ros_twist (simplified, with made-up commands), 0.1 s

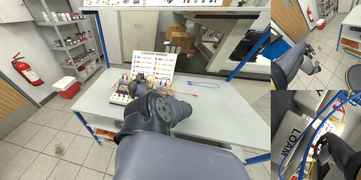R 126 -710 132, -71 -66 -24, 69 -72 -6, 0, tips 17 36 106, 19 56 108, 7 45 63, -11 43 56, -22 42 51. L 499 298 244, -17 -30 -94, -86 51 -1, 14, tips 17 -27 107, 17 -68 108, 6 -43 74, -10 -41 66, -21 -39 60. Base. Head -76 42. Camera 70 -81 573, 18 -72 -67, -97 -24 0

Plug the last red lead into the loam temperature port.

right_twist: {linear: {x: 0.003, y: 0.003, z: -0.025}, angular: {x: 0.00, y: 0.00, z: 0.00}}
right_gripper: {position: 0.000}
right_thumb: {thumb_x: 0.000, thumb_y: 0.000, thumb_z: 0.000}
right_index: {index_x: 0.000, index_y: 0.000, index_z: 0.000}
right_middle: {middle_x: 0.000, middle_y: 0.000, middle_z: 0.000}
right_ring: {ring_x: 0.000, ring_y: 0.000, ring_z: 0.000}
right_little: {little_x: 0.000, little_y: 0.000, little_z: 0.000}
left_twist: {linear: {x: 0.000, y: 0.000, z: 0.000}, angular: {x: 0.00, y: 0.00, z: 0.00}}
left_gripper: {position: 0.014}
left_thumb: {thumb_x: 0.000, thumb_y: 0.000, thumb_z: 0.000}
left_index: {index_x: 0.000, index_y: 0.000, index_z: 0.000}
left_middle: {middle_x: 0.000, middle_y: 0.000, middle_z: 0.000}
left_ring: {ring_x: 0.000, ring_y: 0.000, ring_z: 0.000}
left_little: {little_x: 0.000, little_y: 0.000, little_z: 0.000}
cmd_vel: {linear: {x: 0.000, y: 0.000}, angular: {z: 0.00}}
head: {pan: 0.00, tilt: 0.00}
